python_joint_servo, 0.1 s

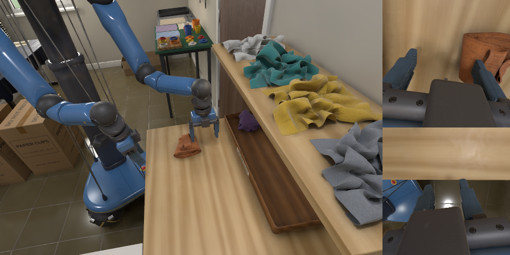R joints -24 27 81 11 -97 -45, 562 50 103, 8 25 -97, 95 -31 -1, 44. L joints 14 26 75 2 -98 -39, 590 332 55, 6 -3 -100, -44 -90 0, 94. Torso joints 682. Base. Camera 1118 -66 668, -64 41 -65, 59 80 -8
right.servo_j([-0.425, 0.465, 1.414, 0.200, -1.699, -0.790])
right.gripper.move(0.044)
left.servo_j([0.243, 0.453, 1.303, 0.043, -1.703, -0.689])
left.gripper.move(0.094)
torso.move(0.682)
base.move(0.000, 0.000, 0.000)

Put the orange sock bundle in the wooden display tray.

right.servo_j([-0.425, 0.466, 1.412, 0.200, -1.699, -0.790])
left.servo_j([0.223, 0.426, 1.346, 0.043, -1.719, -0.669])
